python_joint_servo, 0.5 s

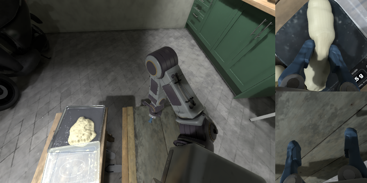R joints 131 21 -19 142 -1 15 -28, 199 -309 106, 0 0 -100, 0 -100 0, 72. L joints 80 71 64 93 27 5 84, 409 373 47, 43 -15 -89, -41 -91 -4, 20. Torso joints 244. Base. Camera 192 -62 776, 25 -48 -84, -89 -46 0
right.servo_j([2.285, 0.366, -0.333, 2.484, -0.025, 0.255, -0.495])
right.gripper.move(0.072)
left.servo_j([1.392, 1.241, 1.117, 1.625, 0.475, 0.092, 1.465])
left.gripper.move(0.020)
torso.move(0.244)
base.move(0.000, 0.000, 0.000)

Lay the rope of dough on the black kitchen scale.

left.servo_j([1.391, 1.235, 1.105, 1.618, 0.462, 0.090, 1.464])
left.gripper.move(0.054)
base.move(0.000, 0.000, -0.001)
